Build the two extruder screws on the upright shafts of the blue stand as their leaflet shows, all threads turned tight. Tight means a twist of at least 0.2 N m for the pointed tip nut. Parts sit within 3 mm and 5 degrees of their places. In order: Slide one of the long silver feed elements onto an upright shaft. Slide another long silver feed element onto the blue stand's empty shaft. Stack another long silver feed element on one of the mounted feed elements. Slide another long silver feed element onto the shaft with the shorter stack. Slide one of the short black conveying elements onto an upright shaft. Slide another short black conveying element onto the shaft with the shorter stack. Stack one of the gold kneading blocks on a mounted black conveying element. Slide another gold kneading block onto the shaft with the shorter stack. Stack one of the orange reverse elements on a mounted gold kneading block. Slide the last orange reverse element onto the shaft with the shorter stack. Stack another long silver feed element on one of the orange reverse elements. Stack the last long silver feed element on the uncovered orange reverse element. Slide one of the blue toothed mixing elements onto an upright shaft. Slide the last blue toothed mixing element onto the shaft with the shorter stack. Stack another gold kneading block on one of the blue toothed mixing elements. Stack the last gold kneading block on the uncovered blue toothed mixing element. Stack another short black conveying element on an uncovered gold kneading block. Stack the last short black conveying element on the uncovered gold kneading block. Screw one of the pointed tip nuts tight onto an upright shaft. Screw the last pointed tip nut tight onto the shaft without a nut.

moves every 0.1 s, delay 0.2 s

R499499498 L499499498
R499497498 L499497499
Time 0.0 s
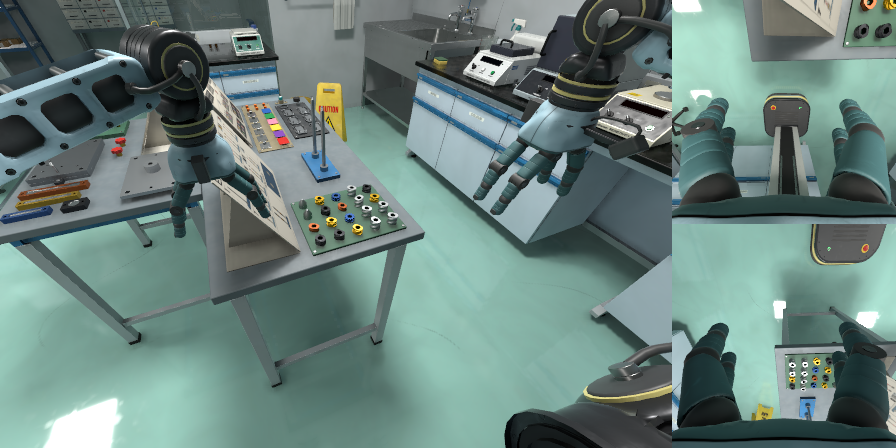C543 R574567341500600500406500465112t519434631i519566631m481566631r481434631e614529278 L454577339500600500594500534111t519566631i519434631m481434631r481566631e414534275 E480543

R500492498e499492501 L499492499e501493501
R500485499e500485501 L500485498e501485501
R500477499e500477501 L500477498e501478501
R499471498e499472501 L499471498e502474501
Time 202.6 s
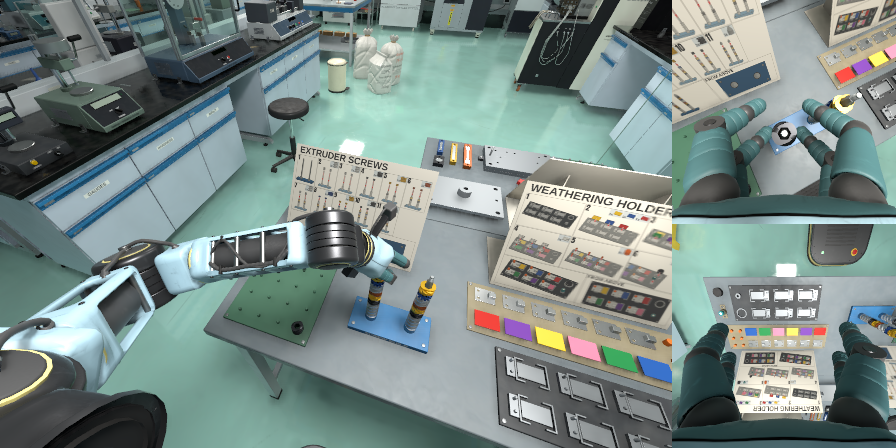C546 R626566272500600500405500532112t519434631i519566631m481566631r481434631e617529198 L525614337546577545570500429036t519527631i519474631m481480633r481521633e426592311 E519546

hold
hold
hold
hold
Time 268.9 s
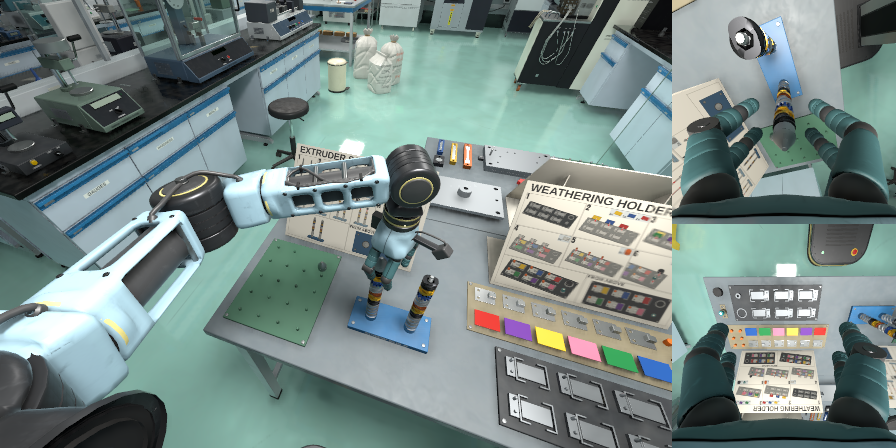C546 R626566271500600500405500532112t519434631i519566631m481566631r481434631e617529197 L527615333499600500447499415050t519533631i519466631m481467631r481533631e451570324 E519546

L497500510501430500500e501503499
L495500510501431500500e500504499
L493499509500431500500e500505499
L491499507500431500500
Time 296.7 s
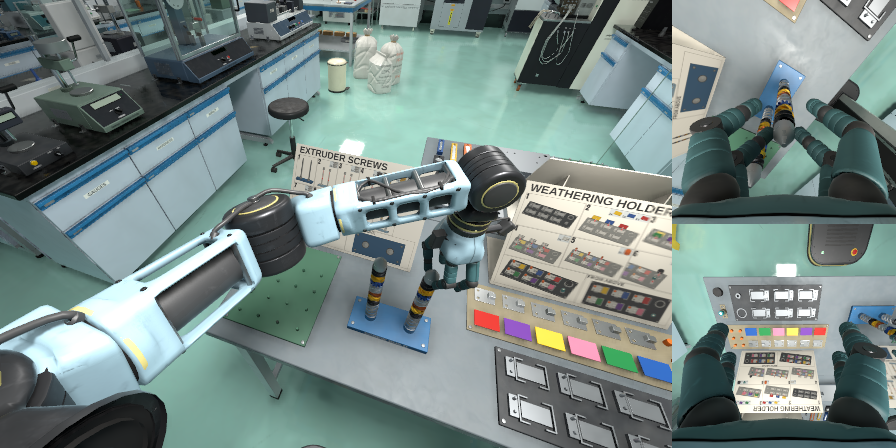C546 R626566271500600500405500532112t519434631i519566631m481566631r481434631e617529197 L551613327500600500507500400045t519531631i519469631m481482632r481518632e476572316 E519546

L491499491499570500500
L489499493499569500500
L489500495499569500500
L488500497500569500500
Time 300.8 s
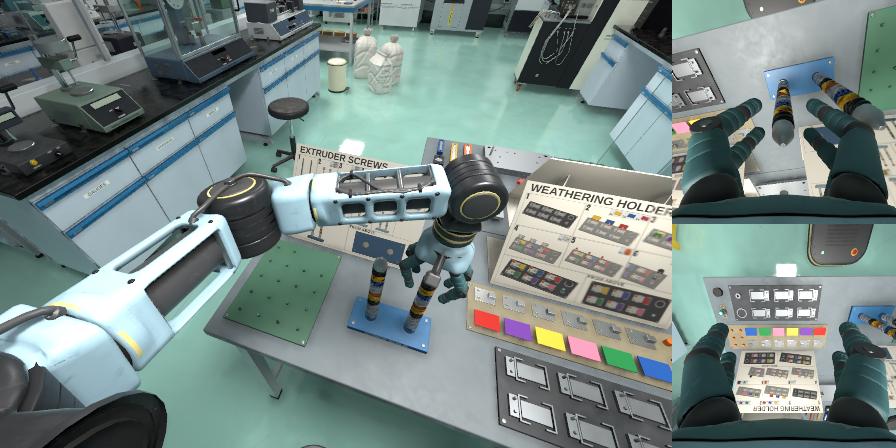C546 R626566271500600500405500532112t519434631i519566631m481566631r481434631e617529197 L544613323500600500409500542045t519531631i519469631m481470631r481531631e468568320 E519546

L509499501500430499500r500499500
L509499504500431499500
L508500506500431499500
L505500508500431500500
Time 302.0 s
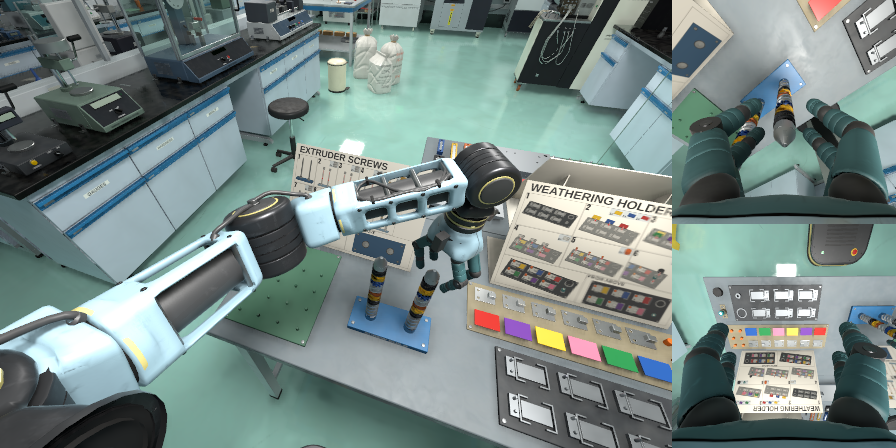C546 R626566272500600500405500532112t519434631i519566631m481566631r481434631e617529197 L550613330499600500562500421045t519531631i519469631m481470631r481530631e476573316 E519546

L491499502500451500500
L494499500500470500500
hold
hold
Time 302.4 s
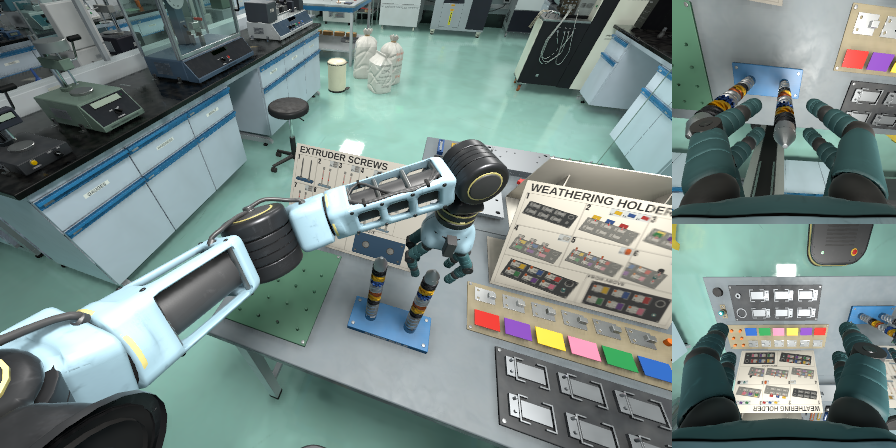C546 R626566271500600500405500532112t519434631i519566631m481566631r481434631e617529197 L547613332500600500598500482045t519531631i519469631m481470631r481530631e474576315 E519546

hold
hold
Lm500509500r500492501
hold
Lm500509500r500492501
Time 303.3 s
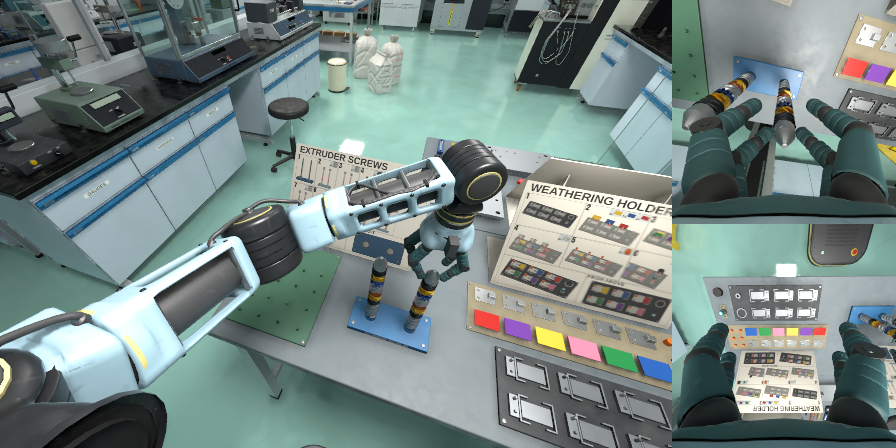C546 R626566271500600500405500532112t519434631i519566631m481566631r481434631e617529197 L547613332500600500599500487045t519531631i519469631m481480632r481521632e474577315 E519546

Lm500512497r500488497
Lm500514496r500487496
Lr500486496
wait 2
L501500499500513500500
L503500498500529500500
L505500496501547499500
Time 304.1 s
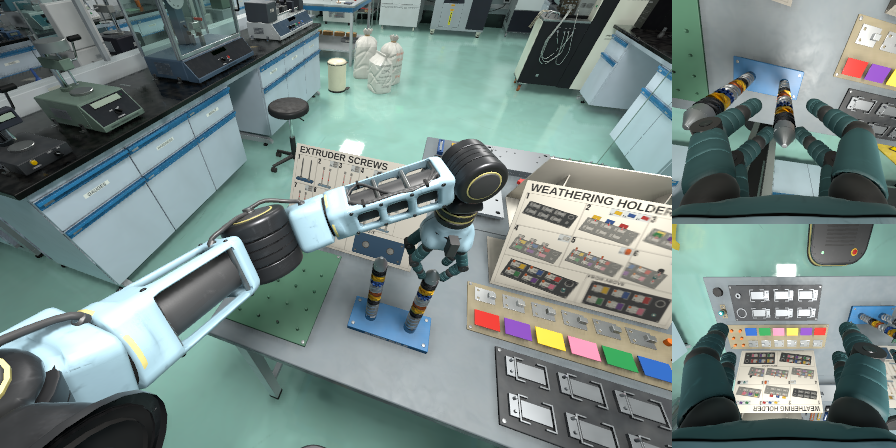C546 R626566271500600500405500532112t519434631i519566631m481566631r481434631e617529197 L547613332500600500599500486045t519531631i519469631m481482632r481519633e474577315 E519546

L507500494500559499500
L506500492500566499500e504490501
L505500490500569500500e503489501
L502500489500570499500e501492502
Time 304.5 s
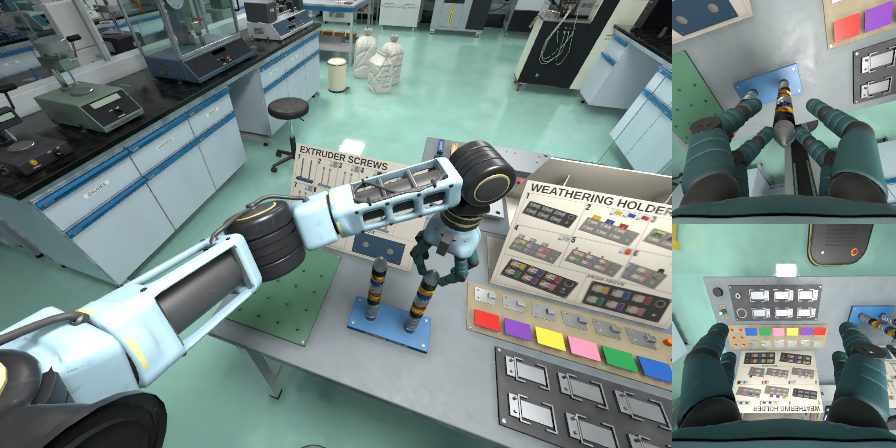C546 R626566271500600500405500532112t519434631i519566631m481566631r481434631e617529197 L549613330500600500574500432045t519531631i519469631m481481632r481519633e475575315 E519546

L500500488500570499500e499495502
L497500488500569499500e498496503
L495500489500569500500e496495503
L493500490500570500500e495495504
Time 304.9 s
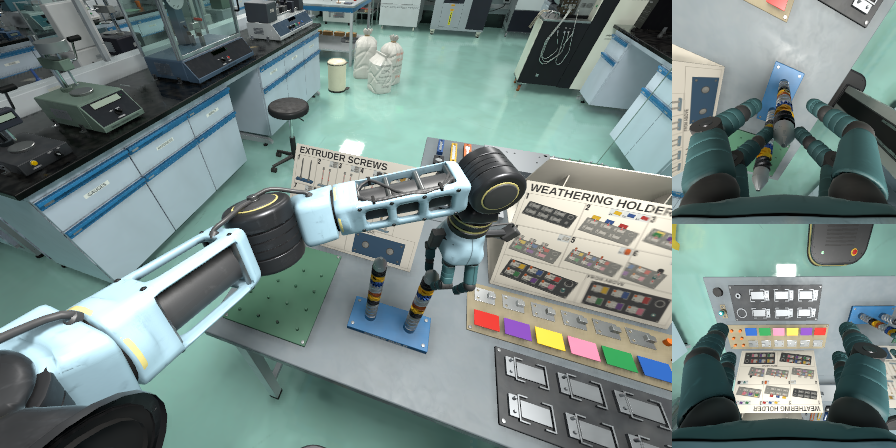C546 R626566272500600500405500532112t519434631i519566631m481566631r481434631e617529197 L551613327500600500494500400045t519531631i519469631m481481632r481519633e476572316 E519546

L491500491500570500500e493494505
L489500493499569500500
L488500495499569500500
L487500498500569500500
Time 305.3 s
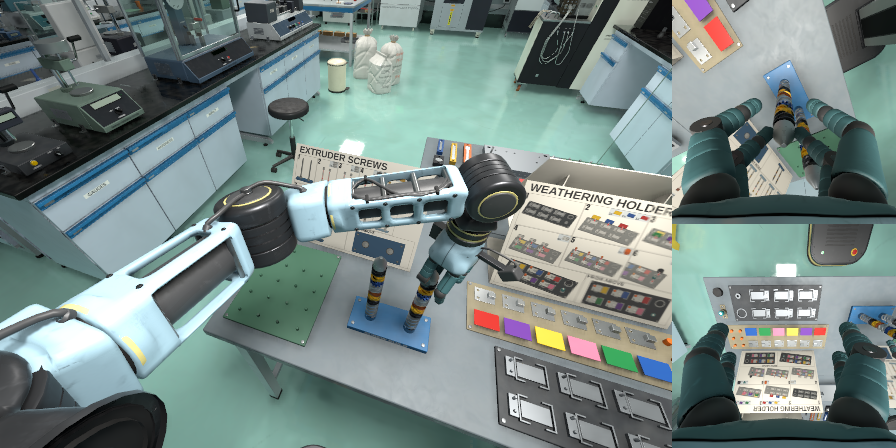C546 R626566272500600500405500532112t519434631i519566631m481566631r481434631e617529198 L549613323500600501419501442045t519531631i519469631m481481633r481519633e473570318 E519546

L487500500500569500500
L487500502500569501500
L488500505500570501500
L490500507500570501500e492491504
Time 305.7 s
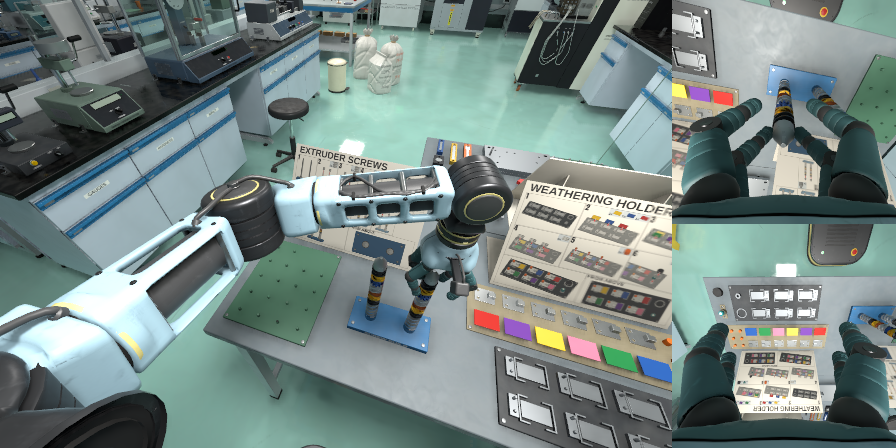C546 R626566272500600500405500532112t519434631i519566631m481566631r481434631e617529198 L545613322501600500403501526045t519531631i519469631m481481633r481519632e469569320 E519546

L492500508500570500500
L494500509500569500500
L496500510500569500500
L499500510500569500500
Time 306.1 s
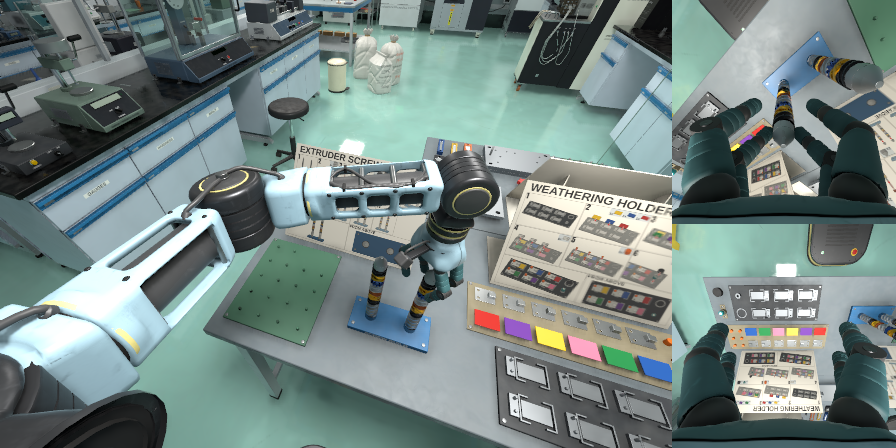C546 R626566272500600500405500532112t519434631i519566631m481566631r481434631e617529198 L542613325500600500459500591045t519531631i519469631m481481633r481519632e466566322 E519546

L501500510501570500500
L503500509501570500500e507492499
L505500508501569500500e508492498
L506500506501562500500e509492498
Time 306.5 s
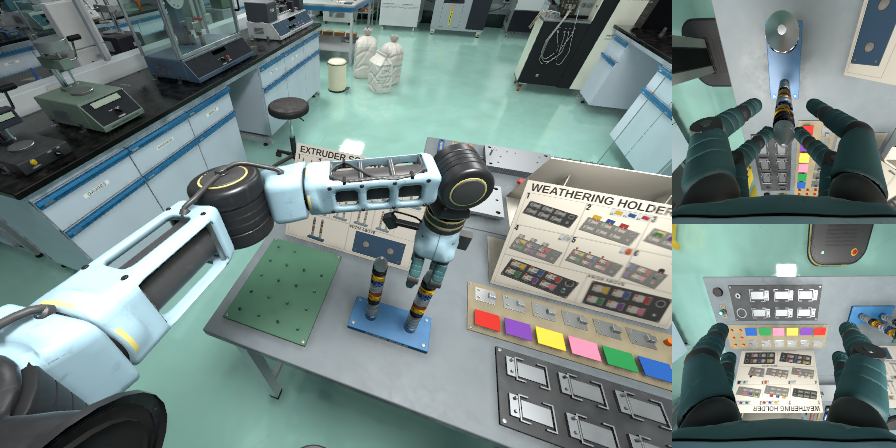C546 R626566272500600500405500532112t519434631i519566631m481566631r481434631e617529197 L542613329500600499545501589045t519531631i519469631m481481633r481519633e466564322 E519546

L506500504501552499500
L503500501500533499500
L501500500500516499500
hold
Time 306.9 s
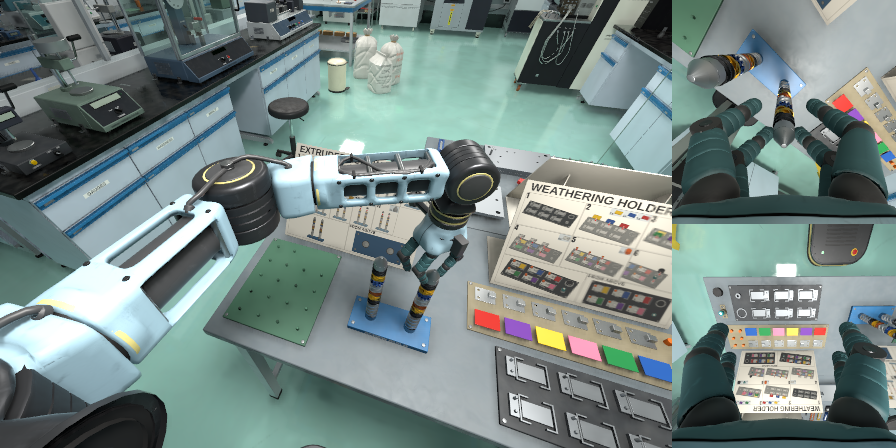C546 R626566272500600500405500532112t519434631i519566631m481566631r481434631e617528198 L544613331500600500593500536045t519531631i519469631m481481633r481519633e468561321 E519546

hold
hold
L498500499501498500500m500503499r500497499
L497500499500494500500m500501500r500499500
L496500498500483500500t500501500i500499500m500499500r500501500
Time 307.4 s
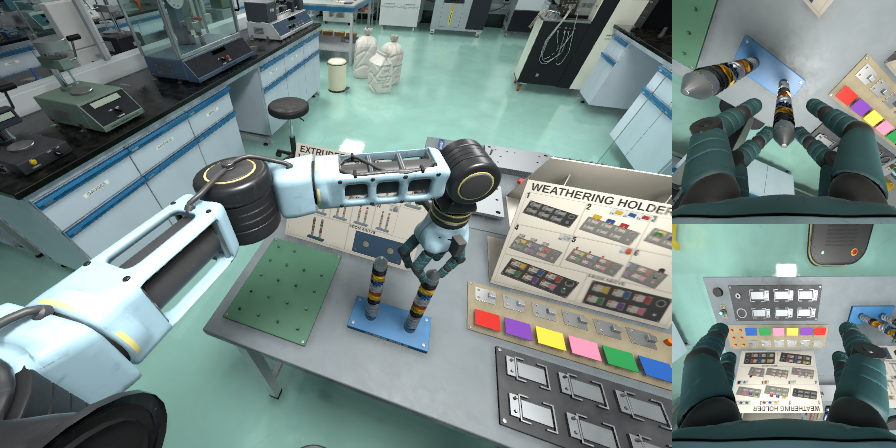C546 R626565271500600500405500532112t519434631i519566631m481566631r481434631e617528198 L545613331500600500596500528045t519531631i519469631m481481633r481519633e469561321 E519546

L494500497500470500500t500504500i500496500m500497500r500503500
L493499495500454500500m500496500r500504500
L492499493500441500500t500501500i500499500m500494499r500505499
L492500491500433500500t500497500i500503500m500489499r500510499
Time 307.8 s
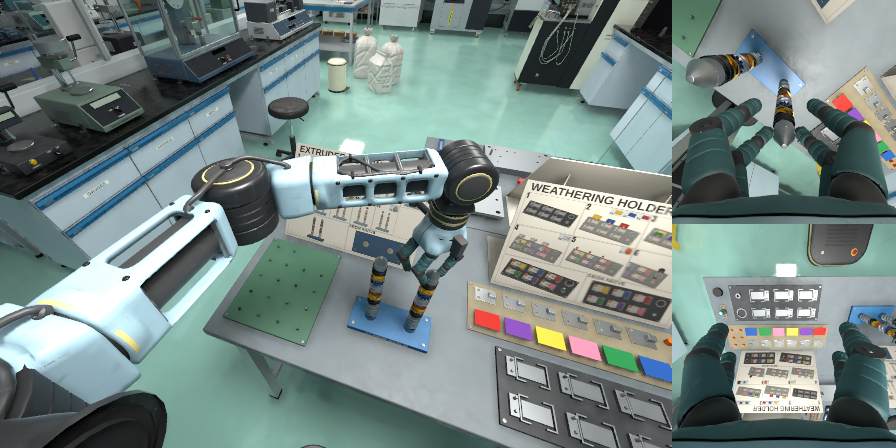C546 R626566272500600500405500532112t519434631i519566631m481566631r481434631e617528198 L544613331500600500589500546047t519532631i519468631m481480633r481521633e468562321 E519546

L493500489500431501500i500503500m500492499r500508499e497504500
L496499488499431500500m500495499r500505499e498502500
L499499488499430500500
L501500489499430500500
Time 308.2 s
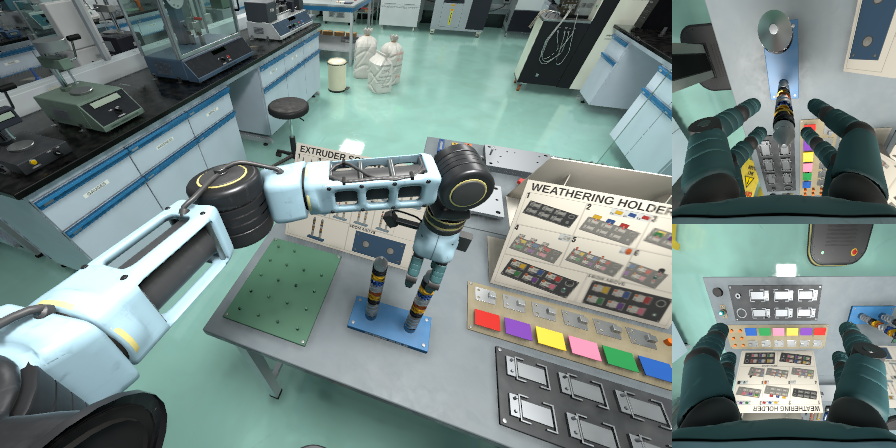C546 R626566271500600500405500532112t519434631i519566631m481566631r481434631e617529197 L542613328500600500529500596047t519532631i519468631m481470632r481529632e465564322 E519546

L503500490500430500500
L505500491500431500500
L507500492500431500500
L508500494499431500500m500501500e512504495
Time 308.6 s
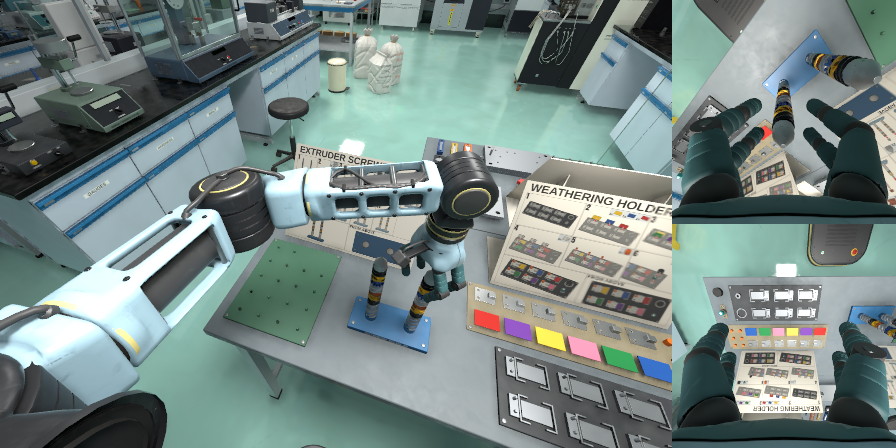C546 R626566272500600500405500532112t519434631i519566631m481566631r481434631e617529197 L542613324500600500444500583045t519531631i519469631m481469631r481531631e466566321 E519546

L510499496500430500500e511501495
L510499499500430500500
L510499501500430500500
L508499504500431499500
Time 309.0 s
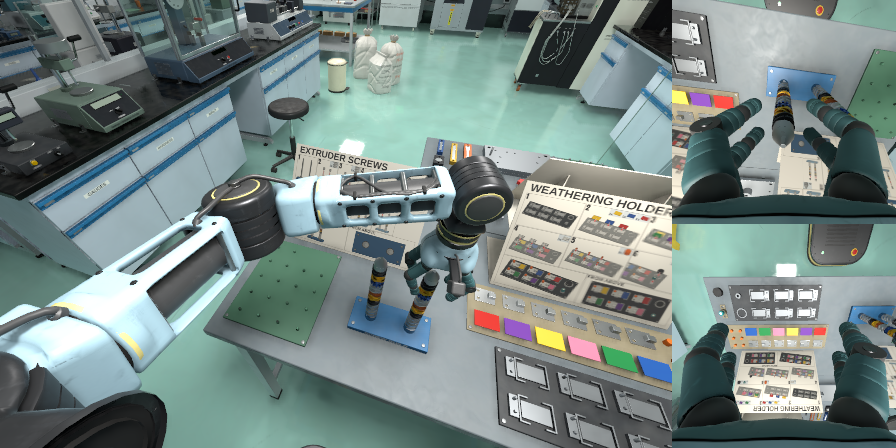C546 R626566272500600500405500532112t519434631i519566631m481566631r481434631e617529197 L546614322500600500400500510045t519531631i519469631m481469631r481531631e470568320 E519546

L507500506501431499500
L505500508501431499500
L503500509500430500500
L501499510500430500500e505501497
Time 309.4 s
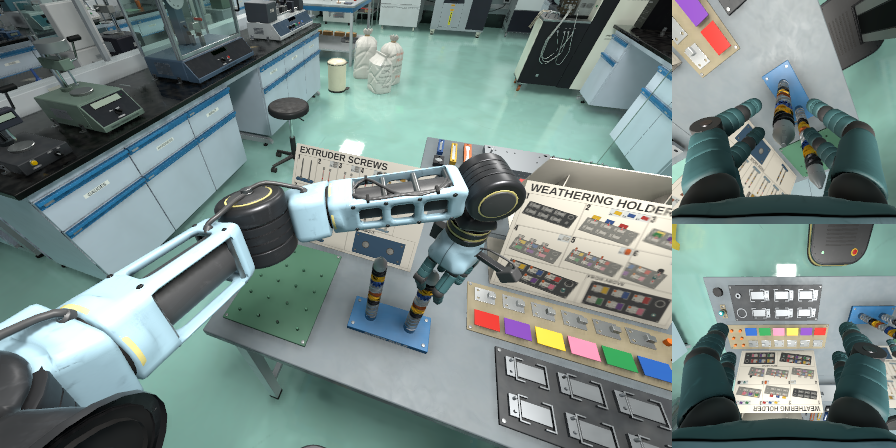C546 R626566272500600500405500532112t519434631i519566631m481566631r481434631e617529198 L549613324500600500430499429045t519531631i519469631m481470631r481531631e474570317 E519546

L499499510501431500500
L497499510501431500500
L494500509501431500500
L492500508501430500500
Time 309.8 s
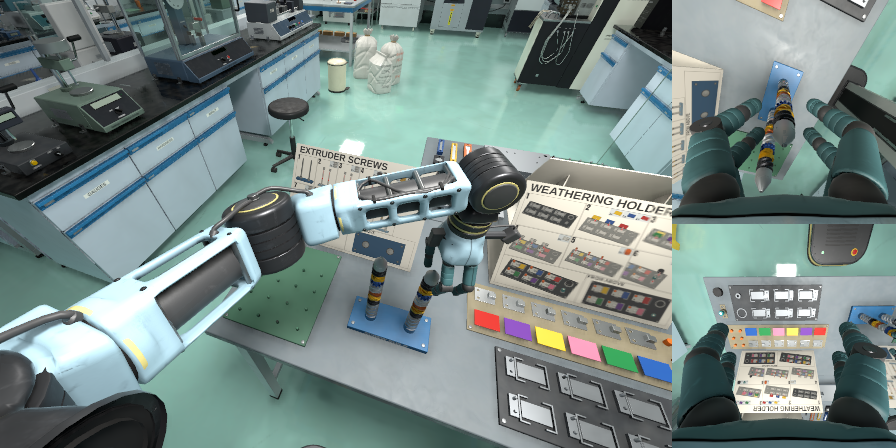C546 R626566272500600500405500532112t519434631i519566631m481566631r481434631e617529197 L551613327500600500511500401045t519531631i519469631m481470631r481531631e476571316 E519546

L490499507501432500500
L490499504500440500500e495507500
L491500502500452500500
L494500500500471500500
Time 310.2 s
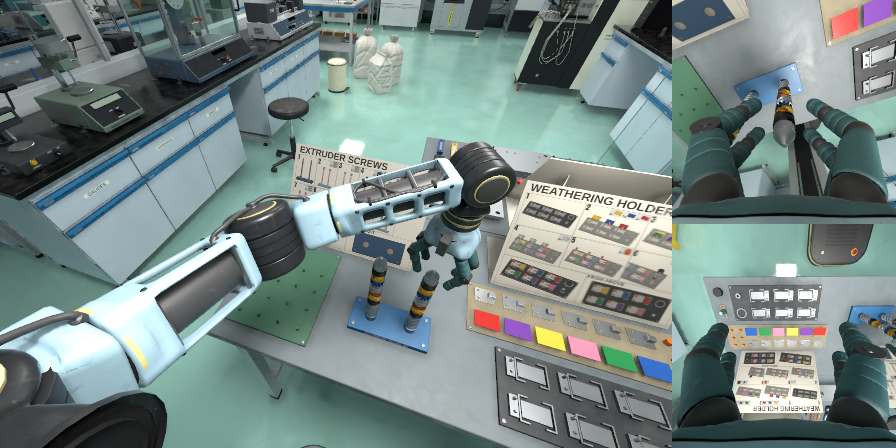C546 R626566272500600500405500532112t519434631i519566631m481566631r481434631e617529197 L549613331500600500584500445045t519531631i519469631m481470631r481531631e475575315 E519546

L497500500500487500500
hold
hold
hold
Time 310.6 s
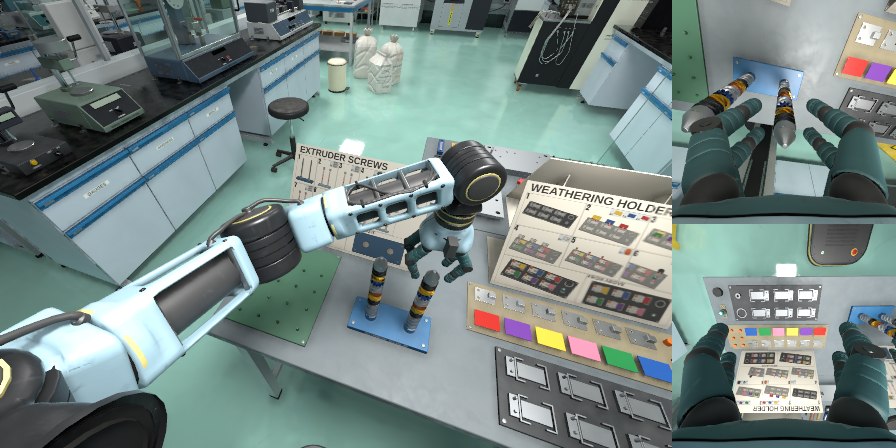C546 R626566271500600500405500532112t519434631i519566631m481566631r481434631e617529197 L547613332500600500599500487045t519531631i519469631m481470631r481531631e474577316 E519546

Lm500509500r500491500
hold
Lm500509500r500491500
Lm500509500r500491500
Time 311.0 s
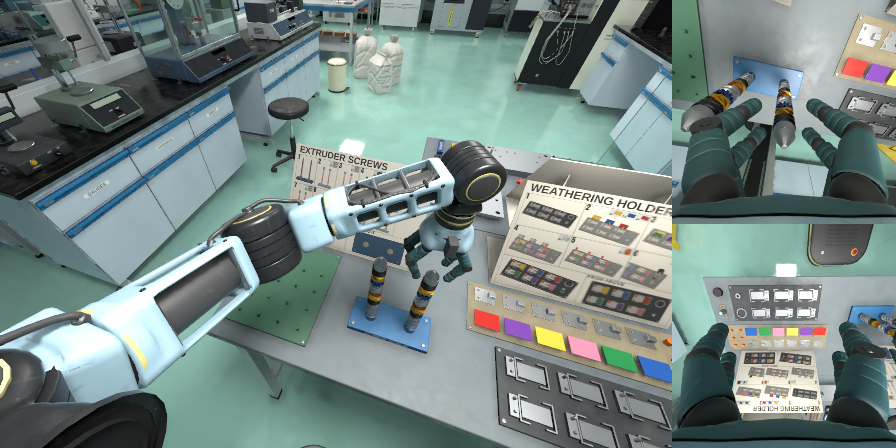C546 R626566272500600500405500532112t519434631i519566631m481566631r481434631e617529197 L547613332500600500599500487045t519531631i519469631m481474631r481527631e474577316 E519546

Lr500492500
hold
Lm500506499r500491498
Lm500509498r500488497
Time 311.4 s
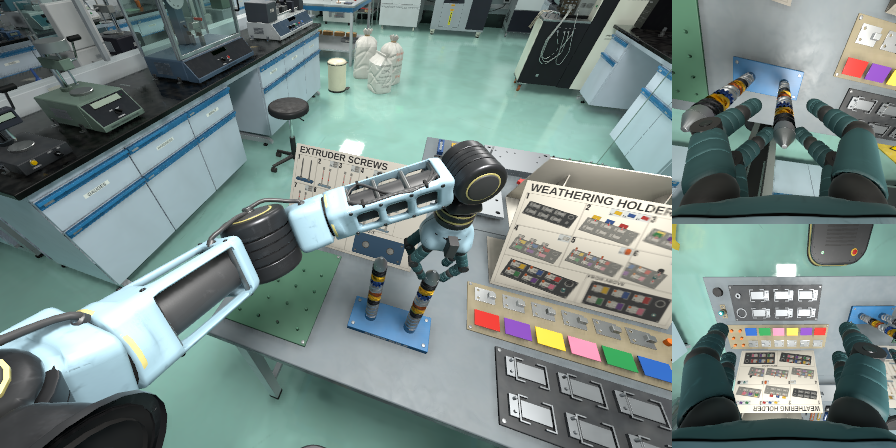C546 R626566272500600500405500532112t519434631i519566631m481566631r481434631e617529198 L547613332500600500599500487045t519531631i519469631m481481632r481519632e474576316 E519546

Lm500512497r500487496
Lm500513496r500487496
Lm500513495r500487495
Lm500513495
hold
L499499499501502500500
L501499498501513500500
L503499498500528500500
L505499496500546500500
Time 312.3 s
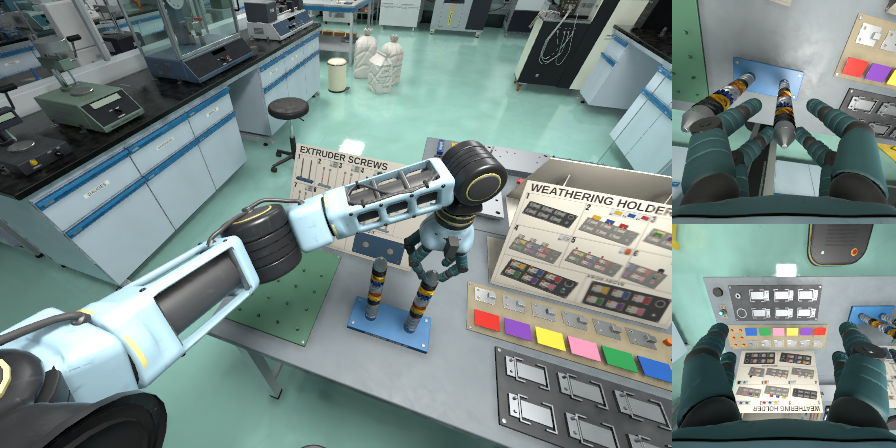C546 R626566272500600500405500532112t519434631i519566631m481566631r481434631e617529197 L547613332500600500599500485045t519531631i519469631m481483632r481519632e474576316 E519546

L506499494500559499500
L506499491500567499500
L505499490500569500500e503489501
L502499489500570500500e502490502
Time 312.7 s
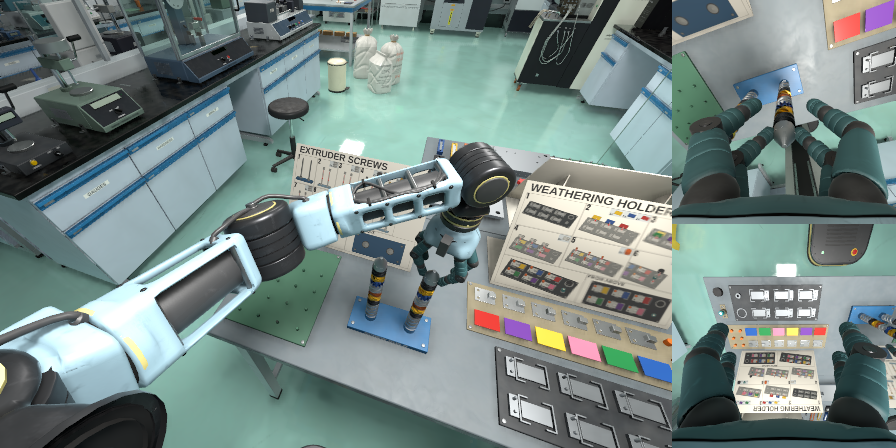C546 R626566271500600500405500532112t519434631i519566631m481566631r481434631e617529197 L549613330500600500573500432045t519531631i519469631m481483632r481519632e475574315 E519546

L500499488500570500500e500492502
L497499488499569500500e498495502
L495499488499569500500e496495503
L492499490499569500500e494495504
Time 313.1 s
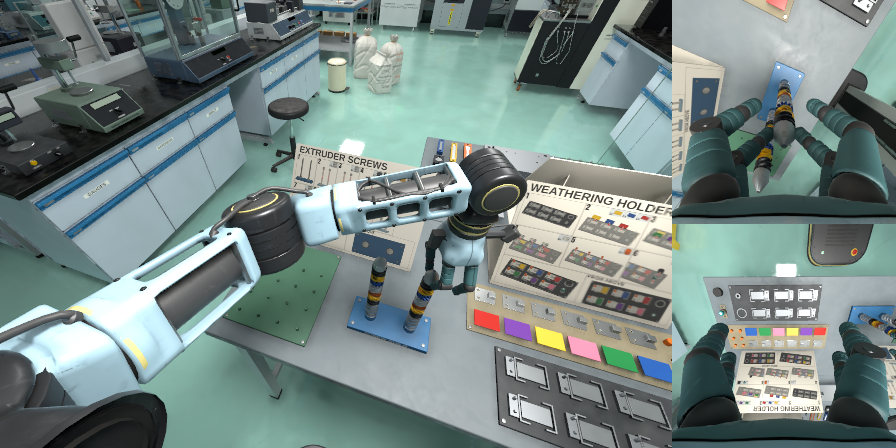C546 R626566271500600500405500532112t519434631i519566631m481566631r481434631e617529197 L551613326500600501493501400045t519531631i519469631m481482632r481518632e475571316 E519546

L491499491500570500500e491494505
L489499493500570500500
L488499495500569500500
L487499498499569500500
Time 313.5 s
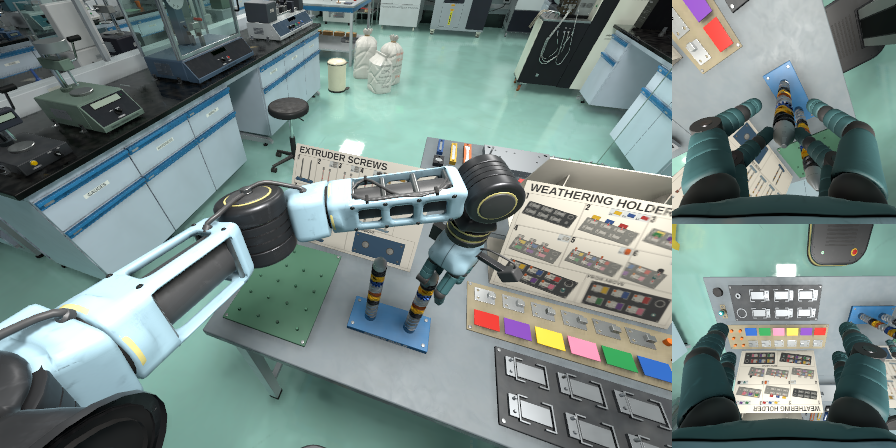C546 R626566272500600500405500532112t519434631i519566631m481566631r481434631e617529197 L549614323500600501418501442045t519531631i519469631m481482632r481518632e473570318 E519546

L487499500500569501500
L487499503500570501500
L488499505500570500500
L490499507500569500500e493492504
